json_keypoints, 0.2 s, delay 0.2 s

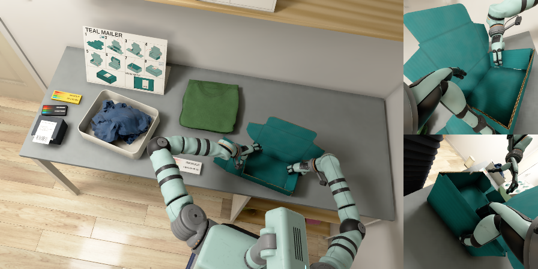R 539 -113 34, 0 0 -100, -16 99 0, 27, tips 13 19 104, 17 60 106, 3 58 106. L 496 105 98, -6 -40 -91, -88 46 -15, 81, tips 13 25 94, 18 -104 94, 4 -105 96. Base. Camera -124 168 1496, 41 13 -90, 39 -92 5
{"right": {"points": [539.3, -112.7, 154.0, 542.8, -135.8, 34.0, 535.2, -89.4, 34.0], "thumb": [12.7, 19.3, 104.0], "index": [17.2, 59.6, 105.5], "middle": [3.0, 58.2, 105.5]}, "left": {"points": [502.4, 153.7, 207.8, 451.5, 128.3, 90.8, 539.8, 82.4, 105.6], "thumb": [13.0, 25.3, 94.5], "index": [17.7, -104.3, 94.5], "middle": [3.7, -104.8, 95.7]}, "base": [0.0, 0.0, 0.000]}

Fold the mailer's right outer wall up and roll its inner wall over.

{"right": {"points": [539.4, -112.9, 153.7, 542.8, -135.2, 33.7, 535.5, -90.4, 33.7], "thumb": [12.5, 20.4, 103.7], "index": [17.2, 58.9, 105.4], "middle": [3.0, 58.0, 105.5]}, "left": {"points": [521.4, 142.7, 214.1, 476.0, 143.4, 92.3, 548.2, 75.5, 106.1], "thumb": [13.2, 25.3, 94.2], "middle": [3.6, -104.6, 95.7]}}
